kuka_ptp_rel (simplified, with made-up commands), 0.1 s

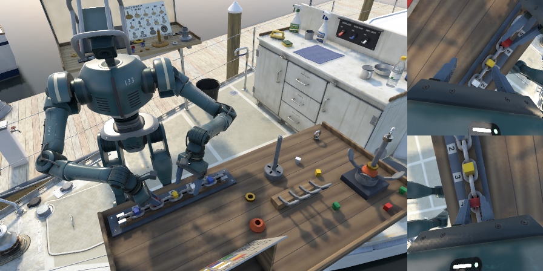R joints 65 11 -70 76 -99 77 -44, 486 69 65, -9 45 -89, 98 21 1, 23. L joints 49 45 -41 105 -110 88 -11, 502 196 120, 24 -33 -91, -81 -59 0, 80. Torso joints 429. Base. Camera 1147 108 913, -74 19 -64, 27 96 -3

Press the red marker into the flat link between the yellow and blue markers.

R: PTP_REL {A1 -0.50, A2 -0.17, A3 -0.27, A4 -0.63, A5 -0.27, A6 -0.57, A7 -0.56}
R: GRIP(0.0)
L: PTP_REL {A1 0.00, A2 -0.01, A3 0.00, A4 -0.06, A5 0.01, A6 -0.01, A7 -0.04}
